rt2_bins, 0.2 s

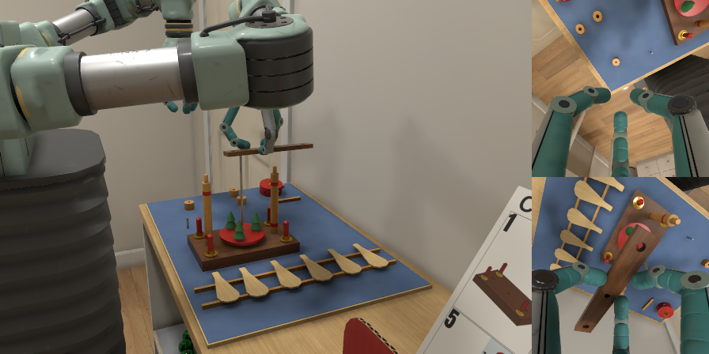R 480 -66 221, 0 0 -100, 0 100 0, 31, tips 0 -26 132, 18 12 131, -19 12 131. L 405 195 267, 0 0 -100, 0 -100 0, 28, tips 0 22 146, 19 -11 147, -19 -11 147. Base. Camera 179 -814 447, 37 87 -32, 92 -39 0

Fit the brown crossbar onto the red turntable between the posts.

0 120 150 126 128 128 128 228 128 128 128 128 128 128 128 128 128 128 128 128 128 128 128 204 128 128 128 128 128 128 128 128 128 128 128 128
